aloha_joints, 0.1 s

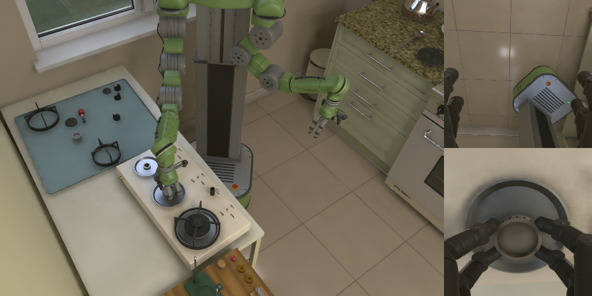R joints -6 41 23 39 134 128 100, 661 -136 898, 0 0 -100, 77 64 0, 37, tips 18 -27 146, 18 26 146, -18 26 146, -18 -27 146. L joints 65 -35 86 63 62 -150 128, 228 516 910, 0 0 -100, 66 -75 0, 126, tips 18 74 147, 18 -74 147, -18 -74 147, -18 74 147. Torso joints 704. Base. Camera 1580 127 2235, -66 -4 -75, -10 99 3
[1.139, -0.613, 1.492, 1.105, 1.078, -2.620, 2.239, 1.00, 0.018, 0.074, 0.147, 0.018, -0.074, 0.147, -0.018, -0.074, 0.147, -0.018, 0.074, 0.147, -0.104, 0.713, 0.399, 0.676, 2.340, 2.241, 1.751, 0.30, 0.018, -0.027, 0.146, 0.018, 0.026, 0.146, -0.018, 0.026, 0.146, -0.018, -0.027, 0.146, 0.704, 0.000, 0.000, 0.000]

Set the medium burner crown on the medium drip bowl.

[1.138, -0.613, 1.492, 1.105, 1.077, -2.620, 2.239, 1.00, 0.018, 0.074, 0.147, 0.018, -0.074, 0.147, -0.018, -0.074, 0.147, -0.018, 0.074, 0.147, -0.105, 0.715, 0.389, 0.677, 2.347, 2.229, 1.759, 0.18, 0.018, -0.017, 0.144, 0.018, 0.011, 0.142, -0.018, 0.011, 0.142, -0.018, -0.011, 0.142, 0.704, 0.000, 0.000, 0.000]
